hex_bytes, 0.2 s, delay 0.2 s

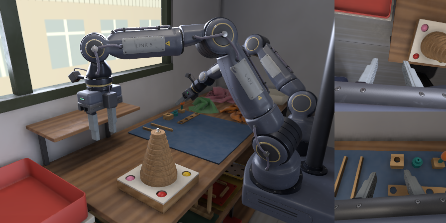R 74 449 1433, -62 70 36, 50 0 87, 56. L -173 282 632, 1 100 0, 56 0 83, 50. Base. Camera 591, 0 34 94, 100 0 0

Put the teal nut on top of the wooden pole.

7FD9599EE7D57E781E7EB8008008008008008008C3800800800
